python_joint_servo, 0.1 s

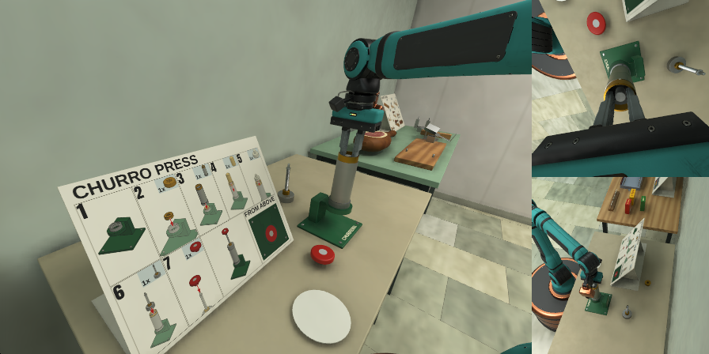R joints 19 -17 112 0 85 60, 461 -136 233, 0 0 -100, 98 19 0, 22. Base. Camera 122 420 435, 70 -58 -41, -62 -79 5
arm.servo_j([0.330, -0.293, 1.955, 0.003, 1.481, 1.046])
arm.gripper.move(0.022)
base.move(0.000, 0.000, 0.000)

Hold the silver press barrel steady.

arm.servo_j([0.331, -0.293, 1.937, 0.003, 1.499, 1.045])
